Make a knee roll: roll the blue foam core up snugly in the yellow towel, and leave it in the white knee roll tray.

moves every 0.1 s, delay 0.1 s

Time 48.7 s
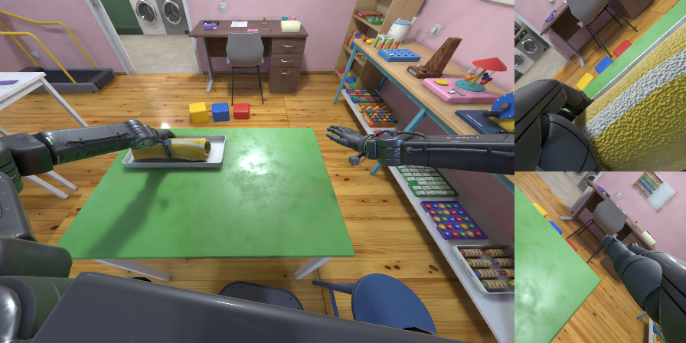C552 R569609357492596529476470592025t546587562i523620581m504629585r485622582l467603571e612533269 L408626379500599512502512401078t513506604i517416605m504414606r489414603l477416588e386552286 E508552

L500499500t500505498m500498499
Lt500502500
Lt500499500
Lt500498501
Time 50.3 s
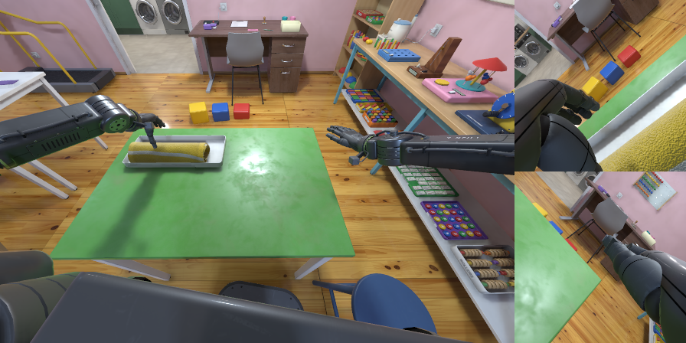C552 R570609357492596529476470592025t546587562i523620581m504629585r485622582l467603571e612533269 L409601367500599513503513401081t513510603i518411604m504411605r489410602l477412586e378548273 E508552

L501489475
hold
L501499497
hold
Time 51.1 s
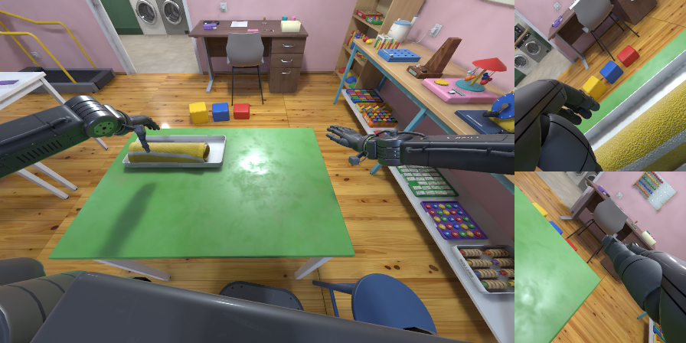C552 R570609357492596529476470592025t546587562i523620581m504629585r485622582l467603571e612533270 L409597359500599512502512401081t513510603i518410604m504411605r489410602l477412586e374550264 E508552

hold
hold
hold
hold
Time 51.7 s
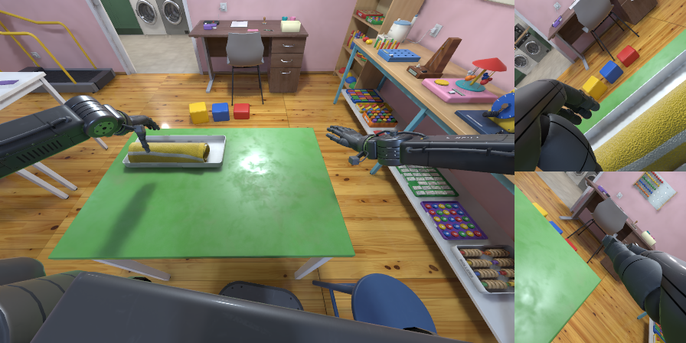C552 R570609357492596529476470592025t546587562i523620581m504629585r485622582l467603571e612533269 L409598359500599512502512401081t513510603i518410604m504411605r489410602l477412586e374550264 E508552

hold
hold
hold
hold
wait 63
done
